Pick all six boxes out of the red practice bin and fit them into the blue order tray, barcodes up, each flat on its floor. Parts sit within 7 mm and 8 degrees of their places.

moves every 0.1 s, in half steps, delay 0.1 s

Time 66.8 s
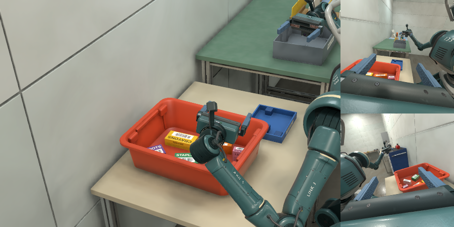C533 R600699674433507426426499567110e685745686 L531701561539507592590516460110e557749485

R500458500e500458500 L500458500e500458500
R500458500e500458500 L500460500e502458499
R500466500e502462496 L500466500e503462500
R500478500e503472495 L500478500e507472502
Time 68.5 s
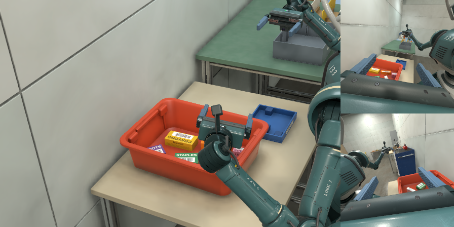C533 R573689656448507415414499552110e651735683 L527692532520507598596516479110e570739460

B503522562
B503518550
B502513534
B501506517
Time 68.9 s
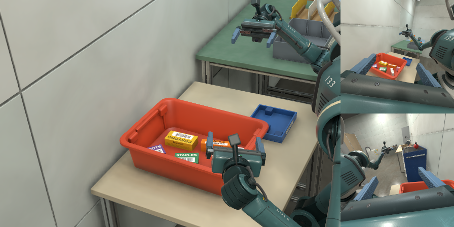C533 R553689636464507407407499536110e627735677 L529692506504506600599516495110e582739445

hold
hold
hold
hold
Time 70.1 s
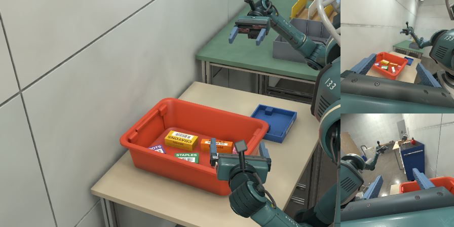C533 R549688635455518413412508547073e630727682 L529692504502507600599516497110e582739444

R484560503513526473500
R484558503513526473500
R482558503513526475500
R482558503513524475500
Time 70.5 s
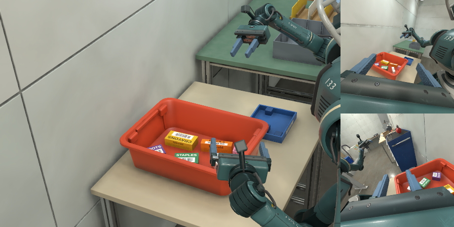C533 R545700635445536425426520564046e638722684 L529692504502507600599516497110e582739444

R484556503513524473500
R483556505514526472500
R482556503515526474500
R482554503513526475500
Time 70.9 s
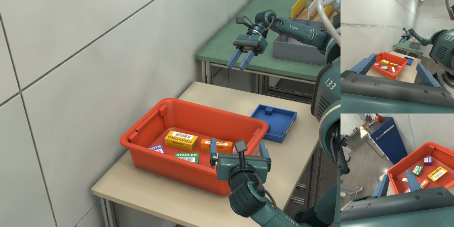C533 R541713636441554440443525578046e638717686 L529692504502507600599516497110e582739444

R482556503513526473500
R482556503513526473500
R482554503515524474500
R484554503515524474500
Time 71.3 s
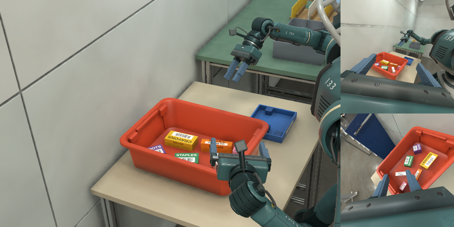C533 R538724637444570457464527589046e631717686 L529692504502507600599516497110e582739444

R482554503513526473500
R482552503513526473500
R482552503514526472500
R484552503515524474500
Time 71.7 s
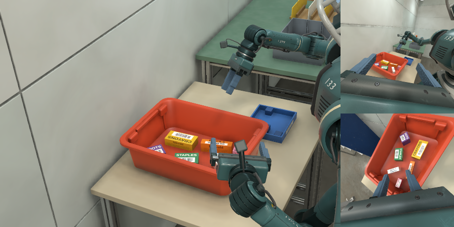C533 R534736637453584474486522597046e619721683 L529692504502507600599516497110e582739444

R482552503513524475500
R484552503513526475500
R484552503513526473500
R486554502514526472500
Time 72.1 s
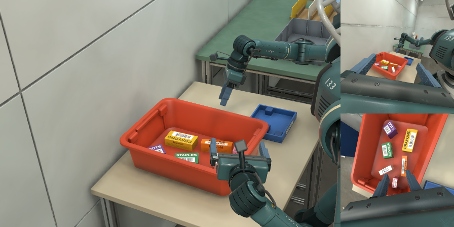C533 R531747638467594490508513599046e608723678 L529692504502507600599516497110e582739444

R484564501515524474500
R484578501512522477500
R485592500508514485500
R487604500504506492500
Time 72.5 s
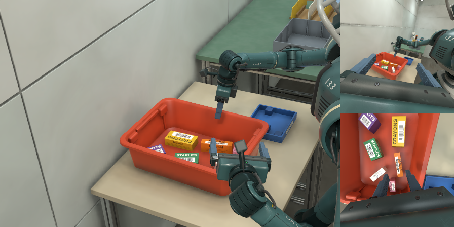C533 R527762639484599503526501597046e599728671 L529692504502507600599516497110e582739444

R493592498
R497574499
R499546498
R500524500
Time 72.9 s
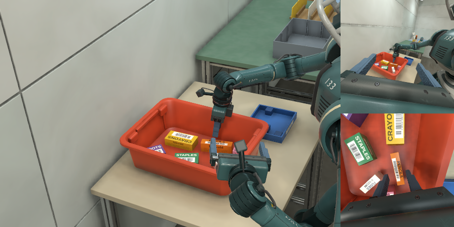C533 R526780638486599505527499596046e601733669 L529692504502507600599516497110e582739444

R500508500
hold
hold
hold
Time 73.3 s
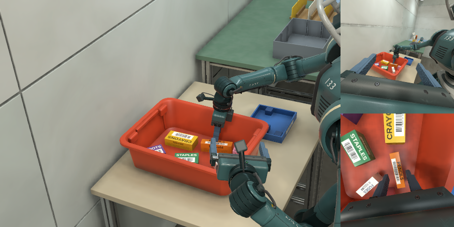C533 R526782638485599505527500596046e601733668 L529692504502507600599516497110e582739444

hold
R499524503500504500500
R497546503498506501494
R499548503
R498532501
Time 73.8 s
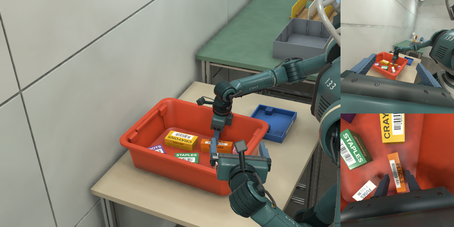C533 R526789639485599504530500596040e602736667 L529692504502507600599516497110e582739444

R500520500
R500514500
hold
hold
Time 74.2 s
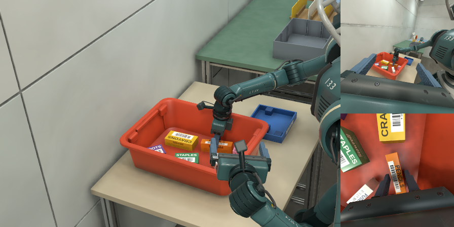C533 R525792639485599504530500596040e602737667 L529692504502507600599516497110e582739444

R499500498500500500474
hold
R500500500
hold
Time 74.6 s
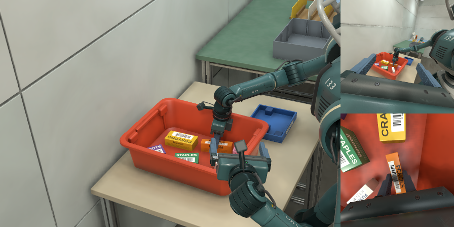C533 R525792639485599504530500596028e602737667 L529692504502507600599516497110e582739444

hold
hold
R501470502
R501440504
R499410509
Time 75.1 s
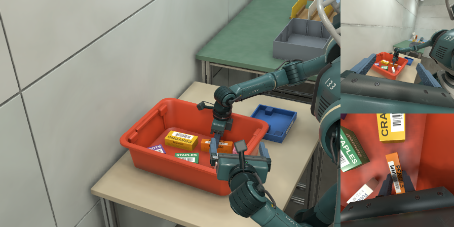C533 R525788639485599504530501596027e602735668 L529692504502507600599516497110e582739444

R500398515
R506392525502508499500
R515404533502518499500
R518424536502528499500
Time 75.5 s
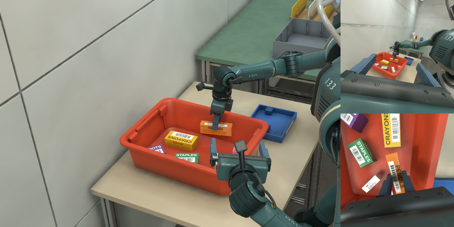C533 R526767643485599505533500594027e601727673 L529692504502507600599516497110e582739444

R519448534502536499500
R521464535502538499500e512478517
R526470536502540499500e517474522
R528478537500540500500e520466525
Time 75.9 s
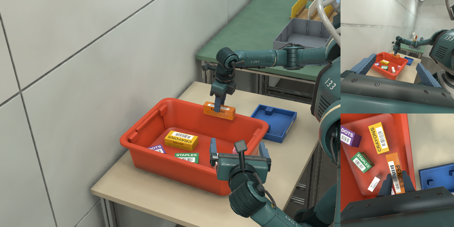C533 R531756651487599510556499583027e603722676 L529692504502507600599516497110e582739444

R530484537499538498500e524470524
R533488540501538497500e526474521
R535492539502540499500e530474522
R535498537502540499500e534478521
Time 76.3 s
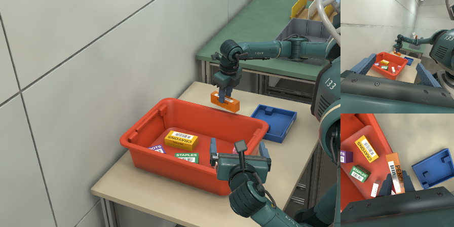C533 R537753659492599514577498563027e609716682 L529692504502507600599516497110e582739444

R535502539502538499500e532488515
R537506537502538499500
R537508537502538499500
R538510534502540499500
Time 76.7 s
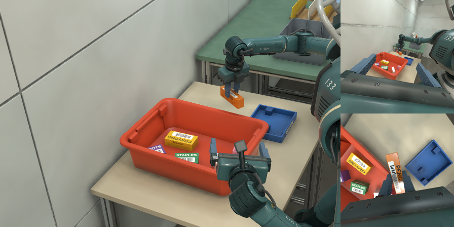C533 R545754666496598517592497539027e616714684 L529692504502507600599516497110e582739444

R538514534502540499500
R537516532502538499500
R535518533502538499500
R537522530502540499500
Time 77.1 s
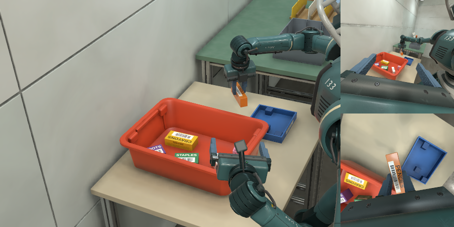C533 R553757674502598519599496511027e623713686 L529692504502507600599516497110e582739444

R536524529502540499500
R536524527500538500500
R536524527500538500500
R536528527502540499500
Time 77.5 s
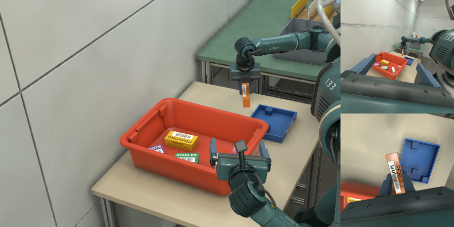C533 R561762680507598519598496482027e630712687 L529692504502507600599516497110e582739444

R535534525502538499500
R541544529502536499500
R547556531502532499500
R541562525500520500500
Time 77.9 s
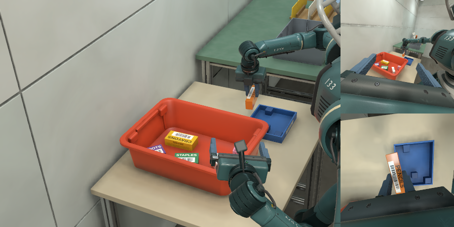C533 R569770686513598517589497455027e637711688 L529692504502507600599516497110e582739444

R528560516
R515542508
R506522505
R500508500
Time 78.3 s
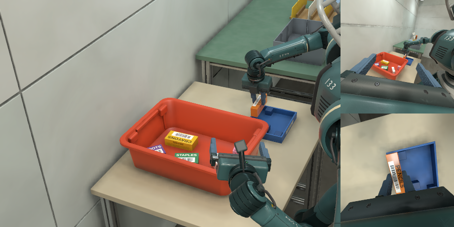C533 R574781689513598517587497450027e640712688 L529692504502507600599516497110e582739444

hold
hold
hold
hold
R499514503
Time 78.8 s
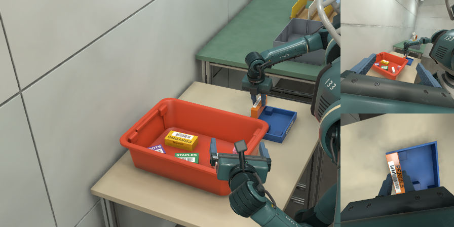C533 R574781689513598517587497450027e639712688 L529692504502507600599516497110e582739444

R499526503500502500500
R496520501
R492506502
R494506502
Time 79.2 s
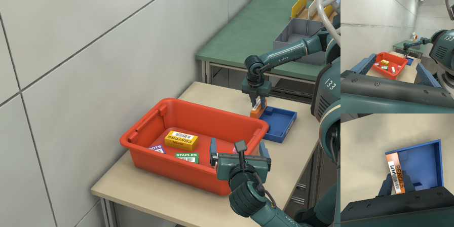C533 R573785689514598516586496449027e638714687 L529692504502507600599516497110e582739444

R499512503
R505524503497500505500
R508530506495500510500
R508524504495500510500
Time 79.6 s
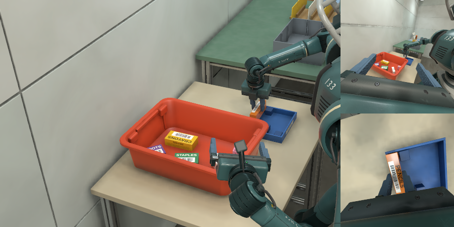C533 R574790690510598515586499450027e640714687 L529692504502507600599516497110e582739444

R503512501
hold
hold
hold
R500502500500500500510
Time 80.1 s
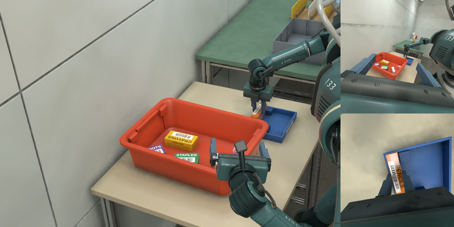C533 R574791690508599514586500450027e641714687 L529692504502507600599516497110e582739444

R500502500500500500508
hold
hold
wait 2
R496472499500498500500
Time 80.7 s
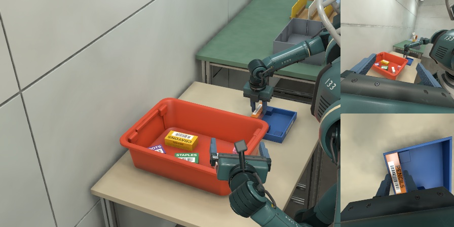C533 R574792690508599514586500450035e641714687 L529692504502507600599516497110e582739444

R491442497503492501500
R479420494507482502500
R467418489511472503500
R455424485513466502500
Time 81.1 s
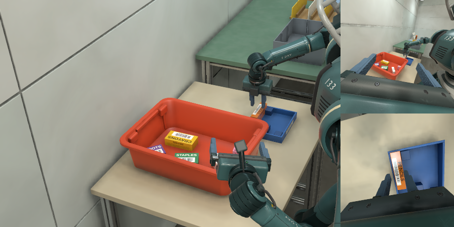C533 R571779689505598518591502458035e641710688 L529692504502507600599516497110e582739444

R450438482513464502540
R445446479514462504540
R441452479514462504540
R438458475514464504500
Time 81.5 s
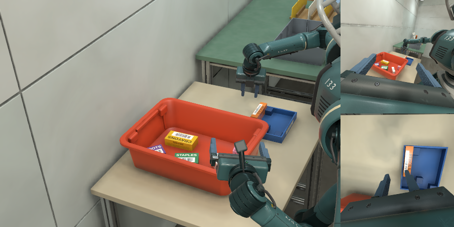C533 R560766685497596528598508484049e633712688 L529692504502507600599516497110e582739444

R433462473514464504500
R433468473514464504500
R430470471514464504500
R428476470514464504500
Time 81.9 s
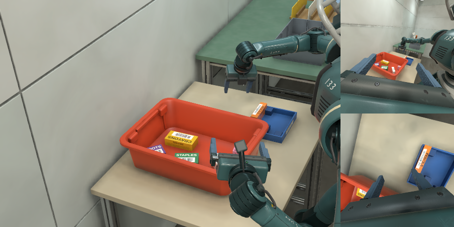C533 R546758680486593535599510512076e622716685 L529692504502507600599516497110e582739444

R427480468514462504500
R427486468512462505500
R427490468512464505500
R425494467514464506500
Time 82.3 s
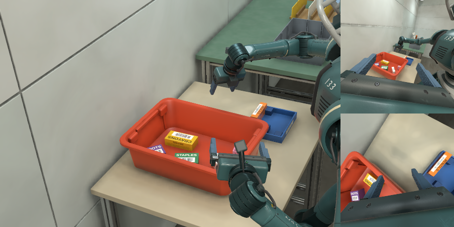C533 R531755673474589537592511539076e611718682 L529692504502507600599516497110e582739444

R425500467514464506500
R427506466514464504500
R427514468514462504500
R429522468512462505500
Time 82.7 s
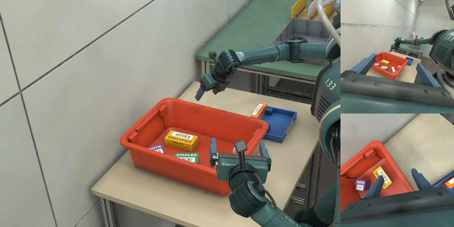C533 R515755666461584538578508563076e602719677 L529692504502507600599516497110e582739444

R432530469512464505500
R436538470512464505500
R440550468512464505500
R442572470510470505500
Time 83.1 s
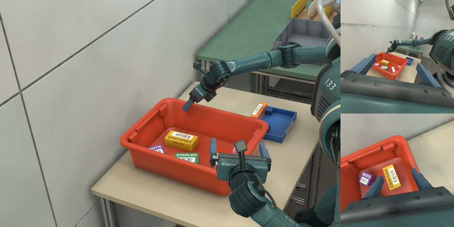C533 R500762659449580533558503582076e596722672 L529692504502507600599516497110e582739444

R450588474508478504500
R467586483505488503500
R485570492
R495550497
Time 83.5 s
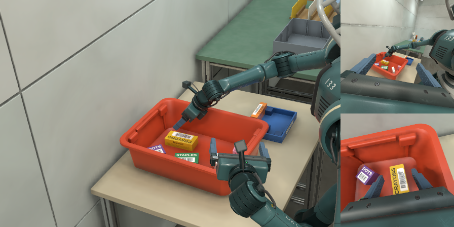C533 R491779655443577530546499589076e592729665 L529692504502507600599516497110e582739444

R499526498
R500510500
hold
hold
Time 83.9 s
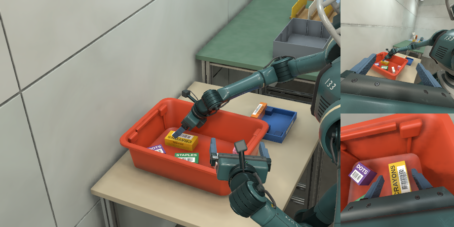C533 R491784655443577530546500589076e592730664 L529692504502507600599516497110e582739444

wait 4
R501500502
hold
hold
hold
R502518499500500500494
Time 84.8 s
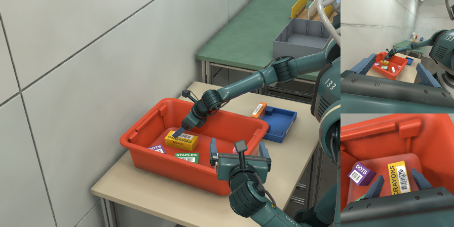C533 R491784655443577530546500589076e592730664 L529692504502507600599516497110e582739444

R502536499
R502540499
R500528500
R499514498
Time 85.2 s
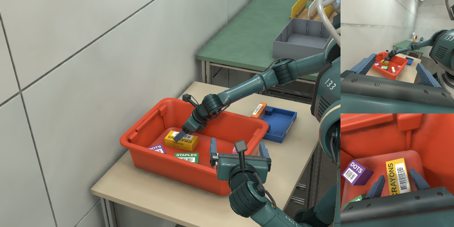C533 R491790655443577530546500589070e592733662 L529692504502507600599516497110e582739444

hold
hold
R500500500500500500474
hold
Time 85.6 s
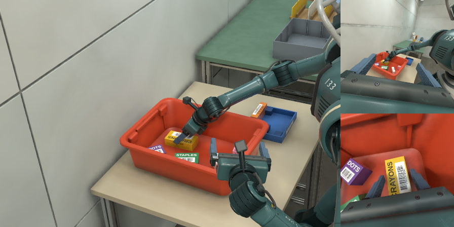C533 R491791655443577530546500589069e592733662 L529692504502507600599516497110e582739444

hold
hold
hold
hold
R500472500e500482513
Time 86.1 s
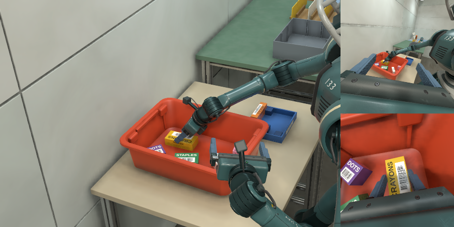C533 R491791655443577530546500589057e592733662 L529692504502507600599516497110e582739444

R502442499498496501500
R503412501500486500500
R508400500500476500500
R517396501501470502500
